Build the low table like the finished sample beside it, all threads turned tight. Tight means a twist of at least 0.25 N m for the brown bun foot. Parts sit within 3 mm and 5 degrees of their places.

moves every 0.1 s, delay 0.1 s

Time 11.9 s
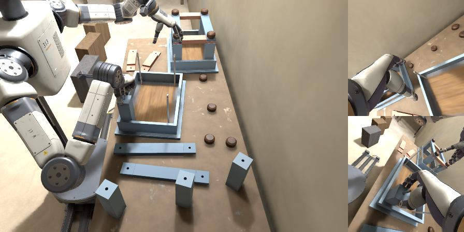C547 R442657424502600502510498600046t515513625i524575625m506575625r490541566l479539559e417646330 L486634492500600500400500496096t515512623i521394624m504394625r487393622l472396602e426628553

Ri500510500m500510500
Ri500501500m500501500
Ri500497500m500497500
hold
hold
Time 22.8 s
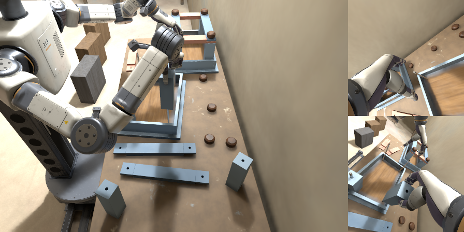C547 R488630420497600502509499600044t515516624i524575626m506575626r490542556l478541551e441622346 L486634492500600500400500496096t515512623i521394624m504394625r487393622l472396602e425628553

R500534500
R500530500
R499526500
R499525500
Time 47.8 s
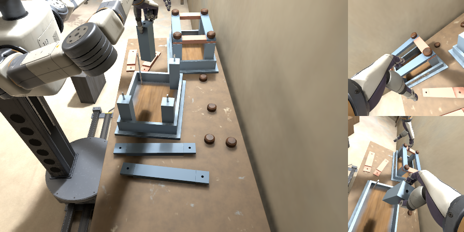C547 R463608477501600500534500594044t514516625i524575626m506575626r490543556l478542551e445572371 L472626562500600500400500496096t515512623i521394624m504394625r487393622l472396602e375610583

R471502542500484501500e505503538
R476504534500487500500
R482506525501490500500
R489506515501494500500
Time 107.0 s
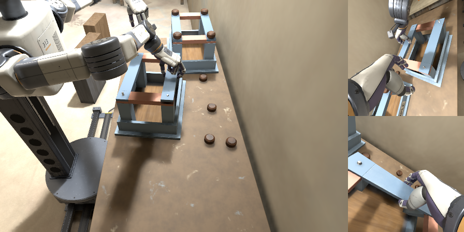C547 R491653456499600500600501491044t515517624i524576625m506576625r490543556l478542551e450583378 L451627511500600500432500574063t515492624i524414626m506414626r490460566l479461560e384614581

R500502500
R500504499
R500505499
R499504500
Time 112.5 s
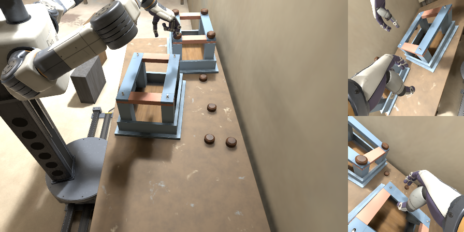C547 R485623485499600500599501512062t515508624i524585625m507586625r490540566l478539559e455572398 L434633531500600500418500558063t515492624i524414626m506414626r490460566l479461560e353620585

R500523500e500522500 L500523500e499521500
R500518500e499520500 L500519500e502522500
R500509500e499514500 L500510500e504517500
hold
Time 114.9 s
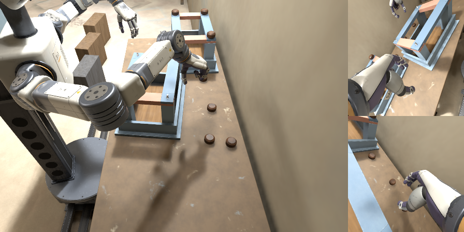C547 R514646434499600500589501546056t515511624i524582625m507582625r490540566l479539560e451602351 L434643531500600500418500558063t515492624i524414626m506414626r490460566l479461560e354631585

R517538471500492499500
R517538471500492499500e494519486
R517539470500492500500e495518489
R517539469500492500500e496517492
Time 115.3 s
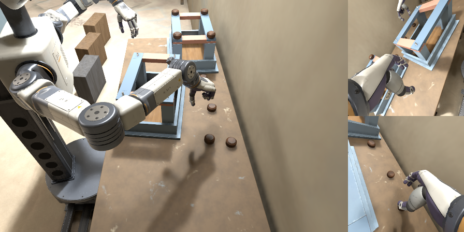C547 R522663421500600500583500556056t515511624i524582625m507582625r490540566l479539560e449611344 L434643531500600500418500558063t515492624i524414626m506414626r490460566l479461560e354631585

R517539471500492500500
R516537472500492499500
R513533477500494499500
R510528482500495499500
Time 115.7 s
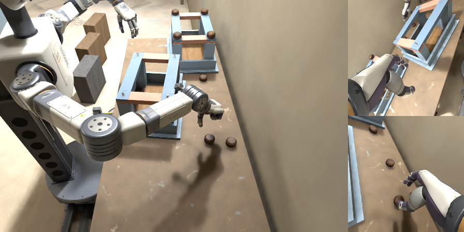C547 R529679409500600500575500566056t515511624i524582625m507582625r490540566l479539560e448620341 L434643531500600500419500558063t515492624i524414626m506414626r490460566l479461560e354632585

R507520489
R504513495500498500500
R501506498
hold
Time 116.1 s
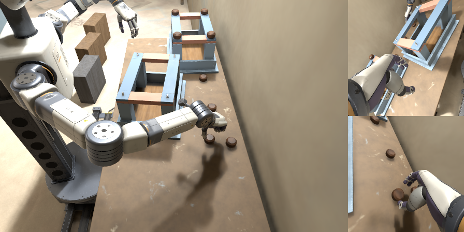C547 R532689403500600500572500570056t515511624i524582625m507582625r490540566l479539560e448625342 L434643531500600500418500558063t515492624i524414626m506414626r490460566l479461560e354632585

hold
hold
R500503500
R500506500
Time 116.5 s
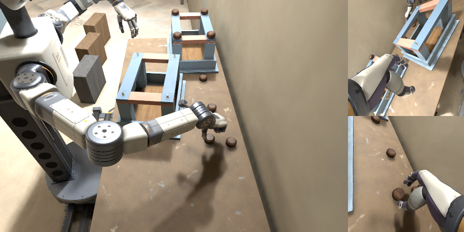C547 R532689403500600500572500570056t515511624i524582625m507582625r490540566l479539560e448625342 L434643531500600500418500558063t515492624i524414626m506414626r490460566l479461560e354632585

R500511500
R500515500
R500517500
R500516500
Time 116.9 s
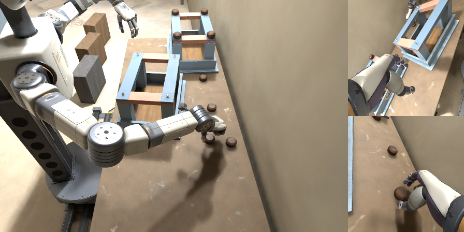C547 R532694403500600500571500570056t515511624i524582625m507582625r490540566l479539560e449627342 L434643531500600500418500558063t515492624i524414626m506414626r490460566l479461560e354632585

R500513500e502502503
R500508500
hold
hold
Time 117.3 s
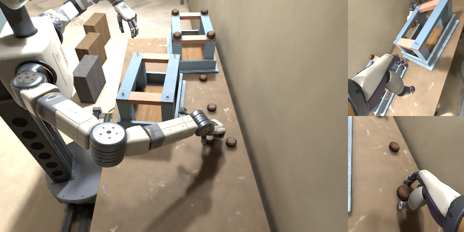C547 R532699403500600500571500570056t515511624i524582625m507582625r490540566l479539560e449629343 L434643531500600500418500558063t515492624i524414626m506414626r490460566l479461560e354631585

hold
Rt500513500i500488500m500488500
hold
Ri500488500m500488500
Rt500502500i500501500m500501500
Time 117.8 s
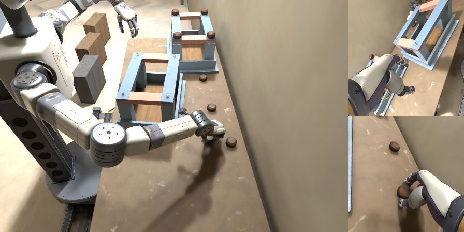C547 R532699403500600500572500570040t515519624i524574626m507574625r490540566l479539560e449629343 L434643531500600500418500558063t515492624i524414626m506414626r490460566l479461560e354631585

Rt501508499i499500499m500499499r500500498l500500498
Rt501515497i499497499m500497498r500500497l501500497
R500498501t501513498i499495499
R500493501t500514498i500491499m499492498r500500497l501501497
R498485505500499500500m499491498r500500497
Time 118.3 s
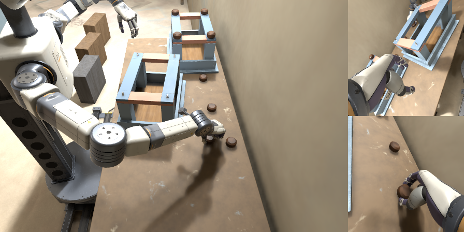C547 R532699403500600500572500570039t515521624i523575625m507576625r490540563l479539557e449629343 L434643531500600500418500558063t515492624i524414626m506414626r490460566l479461560e354631585

R495477510500497500500t500513497l500500498
R492469517500494500500t501514497m500492498r500500497l500500498
R490463524500491500500
R488459530500490500500r500501497l500501498
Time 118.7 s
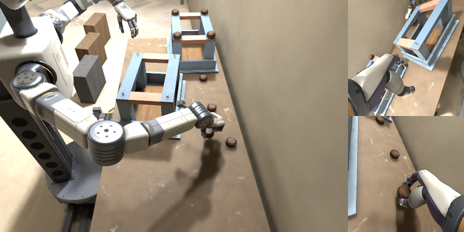C547 R530690407500600500568500573039t515520624i524573626m506574625r490540560l479540555e449625343 L434643531500600500418500558063t515492624i524414626m506414626r490460566l479461560e354631585

R486458534500489500500e506482509
R485458535500488500500e508481512
R485459534500488501500r500501498l500501498e507482513
R485459534500488501500
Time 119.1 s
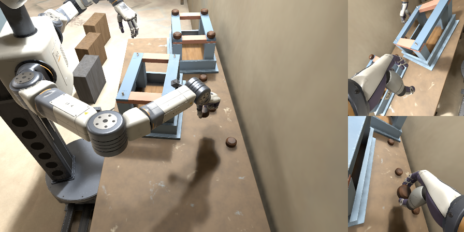C547 R524672421501600500555500583039t515520624i524573626m506574625r490541558l478541553e451618346 L434643531500600500418500558063t515492624i524414626m506414626r490460566l479461560e353631585

R485458535500488500500
R485459535500489500500r499502499
R485460535500489500500
R485464537500488500500
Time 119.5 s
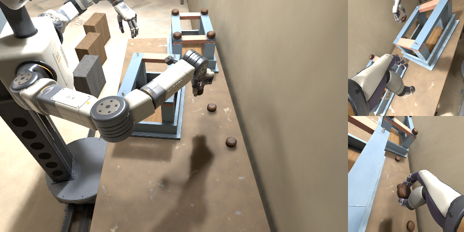C547 R518654436500600500540500592039t515520624i524573626m506574625r490542556l478542551e455612353 L434643531500600500419500558063t515492624i524414626m506414626r490460566l479461560e354631585

R483471540500488501500e509486527
R482481543500488501500e509487530
R480489547500489500500
R479496550501489500500
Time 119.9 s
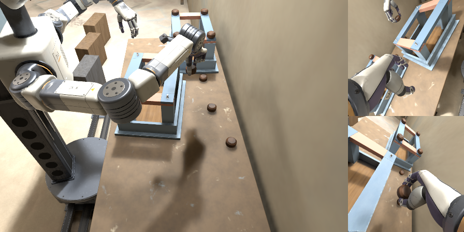C547 R511641453500600500523500597039t515520624i524573626m506574625r490543556l478542551e459606365 L434643531500600500418500558063t515492624i524414626m506414626r490460566l479461560e354631585

R479499551501488500500
R479501550500488500500e506498538
R479502549500489500500e504497539
R481503544500491500500
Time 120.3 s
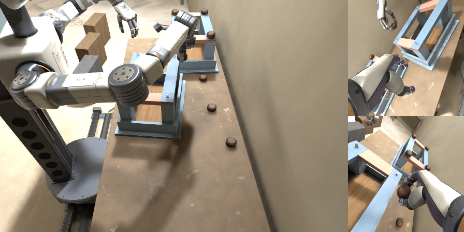C547 R501640475500600500506500600039t515520624i524573626m506574625r490543556l478542551e462605381 L434643531500600500418500558063t515492624i524414626m506414626r490460566l479461560e354631585

R485505535501492500500
R490507523501494500500
R494507512500497500500
R497504506
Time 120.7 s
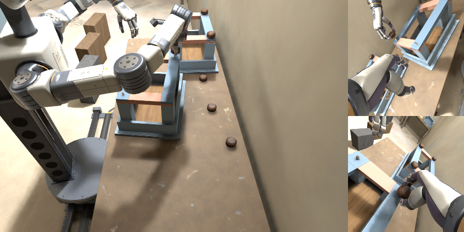C547 R495643490500600500494500600039t515520624i524573626m506574625r490543556l478542551e463607394 L434644531500600500419500558063t515492624i524414626m506414626r490460566l479461560e354631585

hold
hold
hold
hold
R500501499
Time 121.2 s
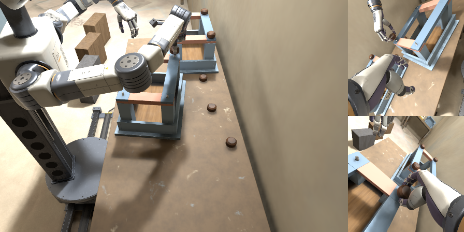C547 R494644492500600500493500600039t515520624i524573626m506574625r490543556l478542551e463607395 L434643531500600500418500558063t515492624i524414626m506414626r490460566l479461560e354631585

R500502499501500500500
R500503499
R500503499
R500503500
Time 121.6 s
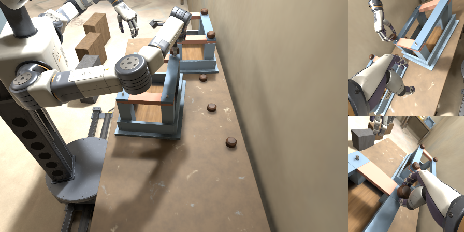C547 R494645491500600501493499600039t515520624i524573626m506574625r490543556l478542551e464608394 L434643531500600500418500558063t515492624i524414626m506414626r490460566l479461560e354631585

R500503500
R500503500
R500503500
R501502501500505500500
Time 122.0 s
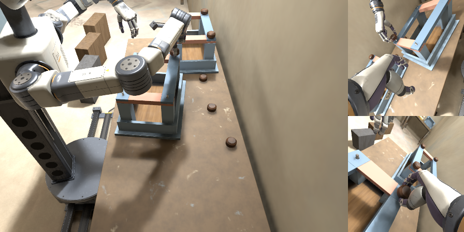C547 R494646491500600501493499600039t515520624i524573626m506574625r490543556l478542551e464609394 L434643531500600500418500558063t515492624i524414626m506414626r490460566l479461560e354631585

R501501501500510500500
R499501500500511499500e499491493
R498501500500511499500t502515497i498493499
R499501499501512500500
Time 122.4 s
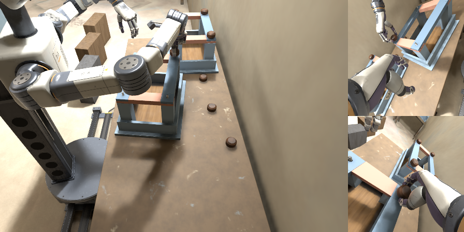C547 R494647492501600501506499600039t515520624i524573626m506574625r490543556l478542551e463607392 L434643531500600500418500558063t515492624i524414626m506414626r490460566l479461560e354631585

R501501498501511500500
R501501499500508500500
R500501501
hold
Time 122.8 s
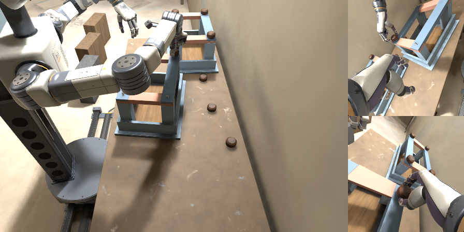C547 R494647491501600501520499598039t516520624i523574626m506574625r490543556l478542551e463604390 L434643531500600500418500558063t515492624i524414626m506414626r490460566l479461560e354631585

R500501500500501500500
hold
R500500500500500500500t499514497i499492498m501493498
R500500500
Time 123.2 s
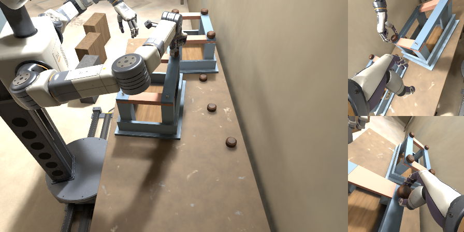C547 R494647491501600501521499598039t516520624i523574626m506574625r490543556l478542551e463604390 L434643531500600500418500558063t515492624i524414626m506414626r490460566l479461560e354631585

R500501500
R501502499500500501500
R501503499499500502500
R500502500499503502500e499495502
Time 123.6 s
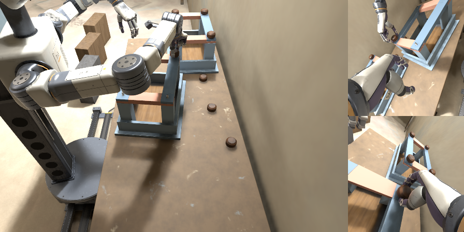C547 R494648491500600501520499598039t515520624i523573625m507574625r490543556l478542551e463604390 L434643531500600500418500558063t515492624i524414626m506414626r490460566l479461560e354631585

R500502500500517501500e495478498
R500500499500532500500
R500500499500540500500
R500500500500542500500e486463514
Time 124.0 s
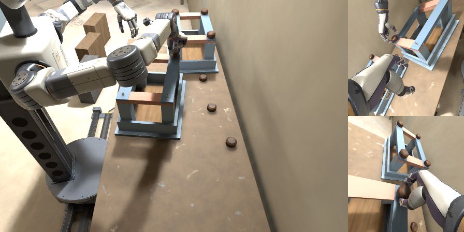C547 R494648491499600501550500587039t515520624i524574625m507575625r490543556l478542551e461597390 L434643531500600500418500558063t515492624i524414626m506414626r490460566l479461560e354631585

R500500499500544500500
R500500500500548500500
R500500500500553500500
R500500500500555500500
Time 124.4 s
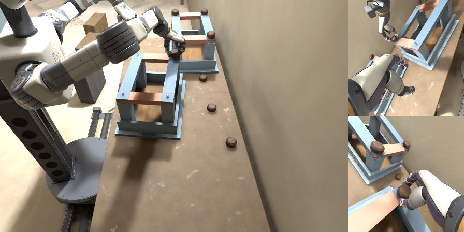C547 R494648492499600502593500536039t515520624i524574625m507575625r490543556l478542551e455583399 L434643531500600500418500558063t515492624i524414626m506414626r490460566l479461560e354631585

R501500500500556500500
R501500500499556499500t502515497e495521549
R501500500499555499500e502541545
R500500499500539500500e503535531
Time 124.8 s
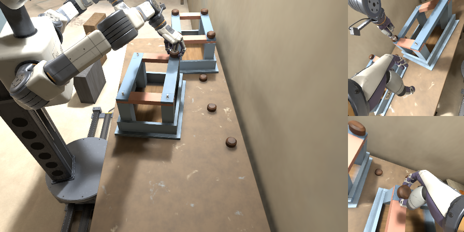C547 R494648492501600501590499456039t514520624i524573625m507574625r490543556l478542551e451585420 L434643531500600500418500558063t515492624i524414626m506414626r490460566l479461560e354631585

R500500499500517500500
hold
hold
R500500499500500501500t502514498i499494499m499494499
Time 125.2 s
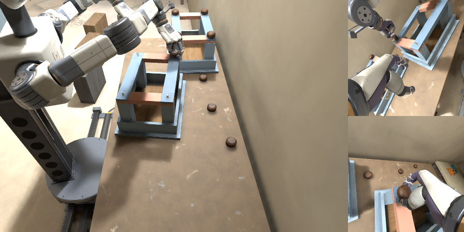C547 R494648492502600501576499435039t515520624i523573625m507574625r490543556l478542551e452593428 L434643531500600500418500558063t515492624i524414626m506414626r490460566l479461560e354631585

Rt501506499i500497499m500497499
R500500500500500500500t500499500i500501500m500501500e502505499
Rt500498500i500503500m501503500
Rt500496500i500505500m500505500
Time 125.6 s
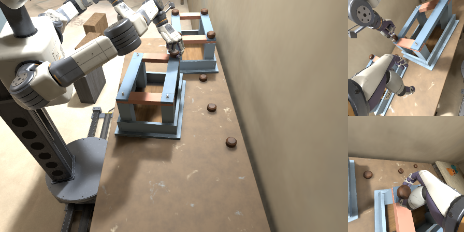C547 R494648492501600501576500435041t515518624i524574625m507575625r490543556l478542551e452594427 L434644531500600500418500558063t515492624i524414626m506414626r490460566l479461560e354631585

Rt500492500i500508500m500508500r500499502l500499501
Rm499506500r500498506l501498505
Rt500496500i500504500m499503500r500499504l500499504
Rr501497504l501499503
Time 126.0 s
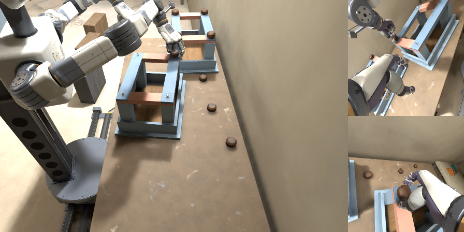C547 R494648492501600501576500435056t515511624i524582625m507582625r490542559l478540554e452595427 L434643531500600500418500558063t515492624i524414626m506414626r490460566l479461560e354631585

R500500500r501498504l500500502
Rr500498504e502505499
R501496499r500500502l500500502
R502491498500499500500r500500502e502502497
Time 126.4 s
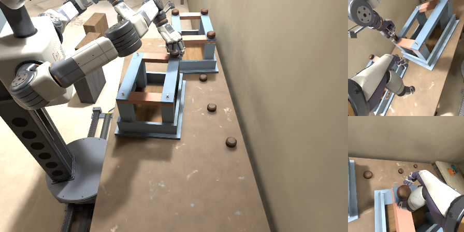C547 R494648492501600501576500435056t515511624i524582625m506582625r490539564l478540556e453595427 L434643531500600500419500558063t515492624i524414626m506414626r490460566l479461560e354631585

R505485495500497500500l500500502e504501492
R510480491500494500500
R519480483500490500500r500501501l501499502
R526483477500486500500
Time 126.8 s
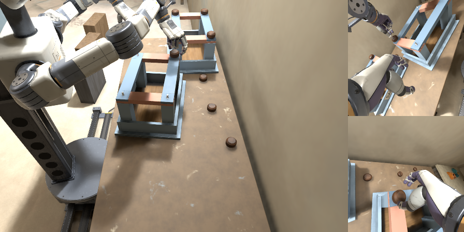C547 R497641489501600501580500440056t515511624i524582625m506582625r490539565l478540558e454595424 L434643531500600500418500558063t515492624i524414626m506414626r490460566l479461560e354631585

R531492473500484500500
R533502471499483500500
R531515472499482500500
R529524474500482500500
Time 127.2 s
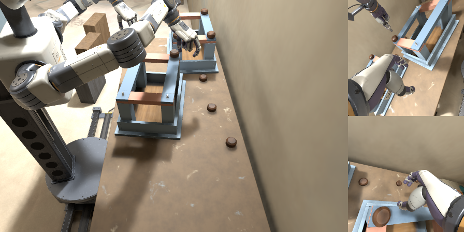C547 R511640477501600500592499461056t515511624i524582625m506582625r491540566l479539559e458594410 L434643531500600500418500558063t515492624i524414626m506414626r490460566l479461560e354631585

R526531477500483500500e508515467
R524537479500483500500e507518470
R522540481500482500500e507522473
R523541480500482500500e505523473
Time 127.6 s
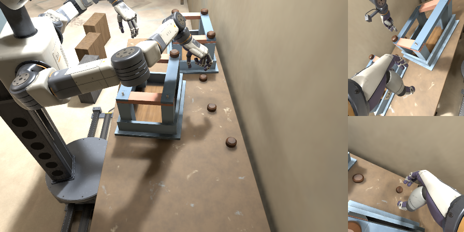C547 R522654467500600500599500486056t515511624i524582625m506582625r491540566l479539559e462601395 L434643531500600500418500558063t515492624i524414626m506414626r490460566l479461560e354631585

R523540479500483500500
R523540479500483500500
R522540480500483500500
R521540481500483500500
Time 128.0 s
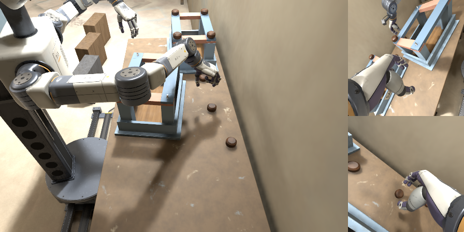C547 R531671459500600499599500513056t515511624i524582625m506582625r491540566l479539559e464611385 L434643531500600500418500558063t515492624i524414626m506414626r490460566l479461560e354631585

R519536483500485500500
R515531487501488500500e500518494
R510523492501492500500
R505515495500496499500
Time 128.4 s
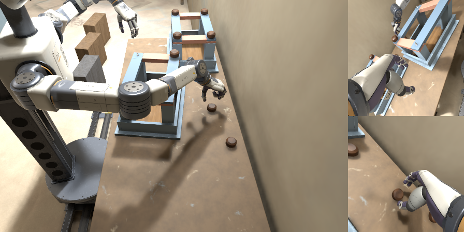C547 R539686452499600500595501533056t515511624i524582625m506582625r491540566l479539559e464621381 L434643531500600500418500558063t515492624i524414626m506414626r490460566l479461560e354631585

R502508498
hold
hold
R500503500
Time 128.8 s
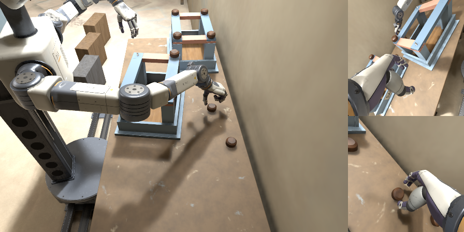C547 R540689451500600500594500535056t515511624i524582625m506582625r491540566l479539559e464624380 L434643531500600500418500558063t515492624i524414626m506414626r490460566l479461560e354631585

R500507500
R500512501
R500515501
R500517500
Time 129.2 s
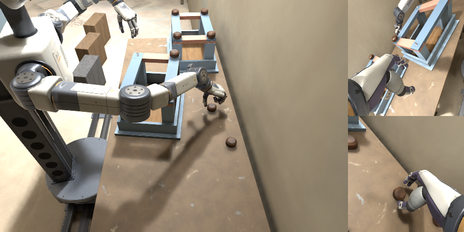C547 R540692451500600500594500534056t515511624i524582625m506582625r491540566l479539559e464625381 L434643531500600500418500558063t515492624i524414626m506414626r490460566l479461560e354631585

R500516500
R500513500
R500508500
R500504500
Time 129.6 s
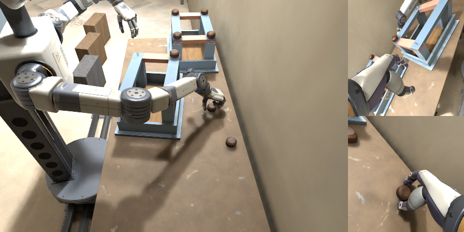C547 R540698451500600500594500534056t515511624i524582625m506582625r491540566l479539559e464629382 L434643531500600500418500558063t515492624i524414626m506414626r490460566l479461560e354631585

hold
hold
hold
Rt500512500i500488500m500488500
hold
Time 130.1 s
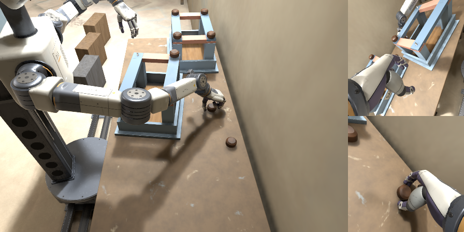C547 R540699451500600500594500534056t515511624i524582625m506582625r491540566l479539559e464630382 L434643531500600500418500558063t515492624i524414626m506414626r490460566l479461560e354631585

Rt500512500i500488500m500489500
Rt500502500i500501500m500500499
Rt501508499i499500500m500499499r499500498l500501498
Rt501514497i499497499m500496498r500500497l501500497
R500498500i499494498
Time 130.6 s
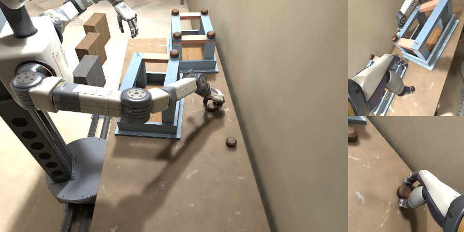C547 R540699451500600500594500534041t515518625i524574626m506575625r490540566l479539559e464630382 L434643531500600500418500558063t515492624i524414626m506414626r490460566l479461560e354631585

R499494500500499500500t500514497i499491498m500491498r500500497l501500497
R497486498501498500500r500500497
R493477495500496500500l500500498e500484487
R488468493500493500500r500500497l500500498
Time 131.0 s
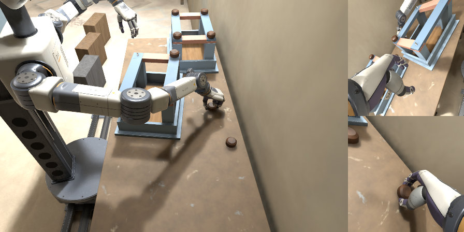C547 R539697451500600500593500536039t515520624i524574625m506574625r490540562l479539555e464628381 L434644531500600500418500558063t515492624i524414626m506414626r490460566l479461560e354631585

R482461490500490501500
R478458487500487501500r500500497l500501498
R476456485500486500500
R475456484500485500500e488481467
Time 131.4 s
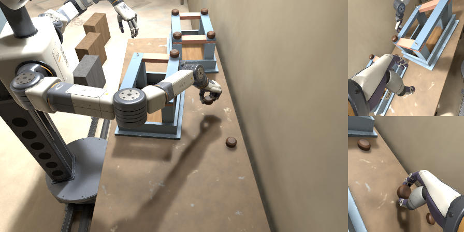C547 R532681447500600500588500548039t515520624i524573625m507574625r491540559l479540553e462620369 L434643531500600500418500558063t515492624i524414626m506414626r490460566l479461560e354631585

R474456484500485501500r499501499l500501499e487480470
R474455485500485501500
R474456485500485501500
R474457484500484501500t501515497r500501499l500501499
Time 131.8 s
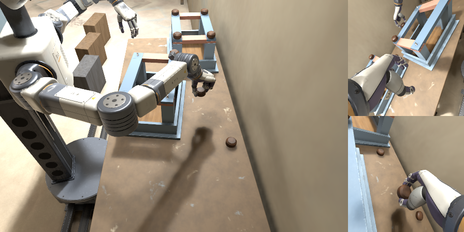C547 R521662440500600500575500566039t515520624i524573625m507574625r490540557l479541552e456612356 L434643531500600500418500558063t515492624i524414626m506414626r490460566l479461560e354631585

R473459483500484501500
R470465482500485501500e485491478
R467473480500485500500r500502499e482493475
R464483478500485500500
